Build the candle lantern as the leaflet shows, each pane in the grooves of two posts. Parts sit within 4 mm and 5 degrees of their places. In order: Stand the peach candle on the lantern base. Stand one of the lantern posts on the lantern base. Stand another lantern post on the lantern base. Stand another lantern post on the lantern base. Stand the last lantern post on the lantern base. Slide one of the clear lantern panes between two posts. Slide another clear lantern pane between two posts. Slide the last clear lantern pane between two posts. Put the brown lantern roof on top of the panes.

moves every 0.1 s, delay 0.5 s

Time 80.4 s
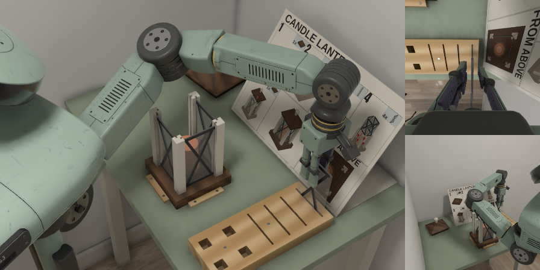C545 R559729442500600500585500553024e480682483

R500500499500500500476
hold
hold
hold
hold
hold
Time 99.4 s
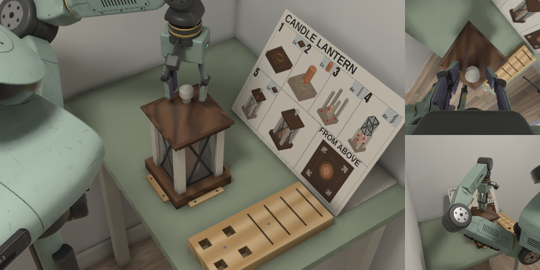C545 R491694469501600500595500469056e410668491

R500478499
R496477496
R486479487
R476484478
R469491472e479496491
R469497471e478498492
R473500474e481500493
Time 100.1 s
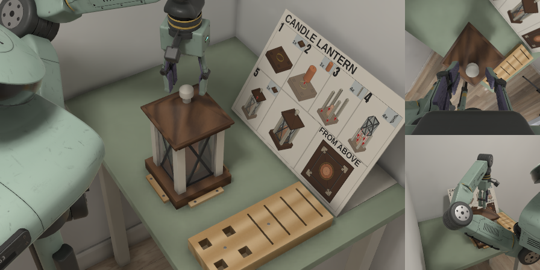C545 R491687469501600500595499469056e412664489

R479501480499500501500e486501495
R486501487
R492500492
R496500496
hold
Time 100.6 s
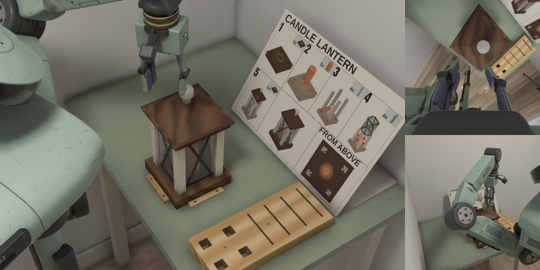C545 R478681457501600501595499469056e403663485

hold
hold
hold
hold
hold
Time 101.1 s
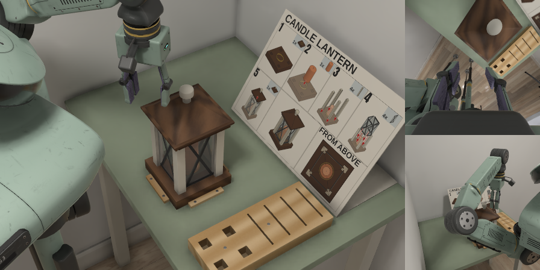C545 R473682452501600500595500469056e400663484

hold
hold
hold
hold
hold
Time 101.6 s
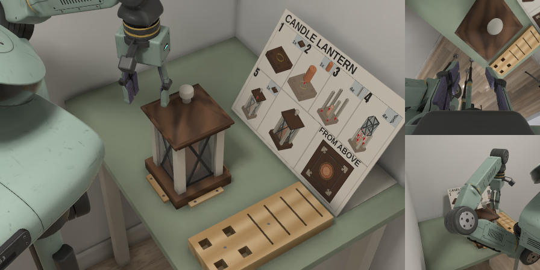C545 R473682452500600500595500469056e400663484

hold
hold
hold
hold
hold
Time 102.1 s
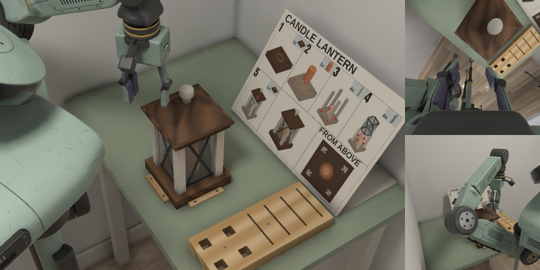C545 R473682452500600500595500469056e400663484

done
